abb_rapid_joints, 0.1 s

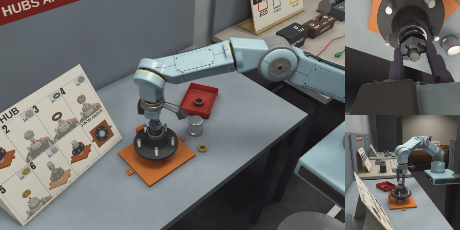R joints -47 62 9 44 -35 89 -15, 511 534 1020, 0 0 -100, 67 -75 0, 35. Torso joints 591. Base. Camera -83 948 1755, 56 -46 -69, -64 -77 0
MoveAbsJ [-46.6,61.8,9.4,43.9,-34.6,88.8,-14.5], vmax, fine, tool0;
g_MoveTo 34.8;
Set_torso [590.6];
Set_base [0.0,0.0,0.0];

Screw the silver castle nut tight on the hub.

MoveAbsJ [-48.4,64.1,3.8,38.6,-31.1,92.7,9.7], vmax, fine, tool0;
g_MoveTo 25.6;
Set_base [0.0,-0.1,0.0];
